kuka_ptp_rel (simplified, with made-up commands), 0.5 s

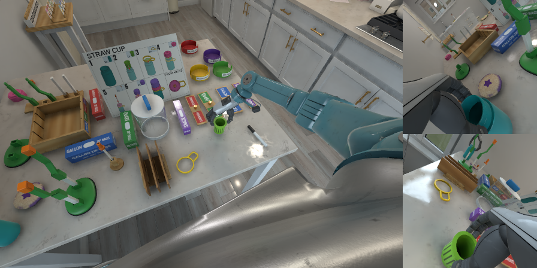R joints 42 40 -48 49 98 -62 -84, 485 -336 950, 0 0 -100, 36 93 0, 56, tips 15 11 125, 21 83 126, 4 82 125. L joints 47 76 -80 80 86 -19 -1, 436 511 1003, 0 0 -100, -100 9 0, 55, tips 15 -12 125, 21 -82 125, 4 -82 125. Torso joints 522. Base. Camera 83 -33 1568, 51 -26 -82, -46 -89 0

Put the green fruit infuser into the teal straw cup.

R: PTP_REL {A1 0.08, A2 5.22, A3 -4.40, A4 19.53, A5 -3.43, A6 3.07, A7 16.72}
R: GRIP(52.0)
R: SET_index({index_x 0.2, index_y -1.4, index_z 0.1})
L: PTP_REL {A1 6.38, A2 7.80, A3 5.08, A4 12.10, A5 -5.68, A6 -12.16, A7 8.95}
L: GRIP(38.8)
L: SET_thumb({thumb_x 0.1, thumb_y -2.4, thumb_z -1.7})
L: SET_index({index_x 0.0, index_y 2.2, index_z -0.9})
L: SET_middle({middle_x 0.0, middle_y 2.2, middle_z 0.1})
